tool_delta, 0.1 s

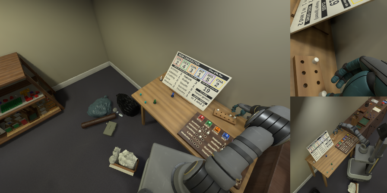R 606 651 356, -1 100 0, -7 0 100, 19, tips 13 24 105, 20 55 105, 5 56 106. Base. Camera 1483, 0 80 61, 100 0 0

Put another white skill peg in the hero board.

R491511526500499504500t500500500i500500500m500500500 B500500500
